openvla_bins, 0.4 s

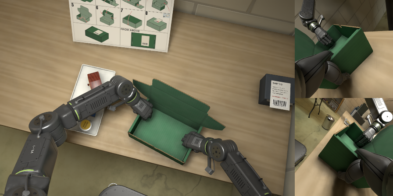R 166 192 1209, 1 29 96, -87 -46 15, 9, tips 14 27 103, 16 48 104, 4 48 103, -10 51 101, -23 51 91. L -20 74 1246, 0 31 95, -83 -53 17, 3, tips 12 -27 104, 18 -44 105, 2 -43 104, -11 -42 102, -24 -40 91. Base. Camera 2043, 0 -32 -95

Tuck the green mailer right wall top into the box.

129 123 116 128 127 125 0 128 128 127 128 129 128 128 128 128 128 128 128 128 128 128 127 124 118 127 124 115 24 127 151 138 127 118 132 127 121 131 128 124 129 126 125 129 128 128 128
